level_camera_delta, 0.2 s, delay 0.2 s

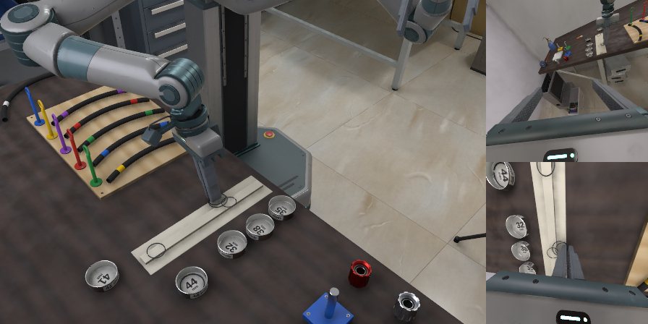R -61 671 647, 19 98 -8, -54 17 82, 5. L 421 437 932, -32 47 -82, -80 33 50, 128. Camera 687, 0 67 74, 100 0 0

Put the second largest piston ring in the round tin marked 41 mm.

R470468473485481510502 L500500500500500500500
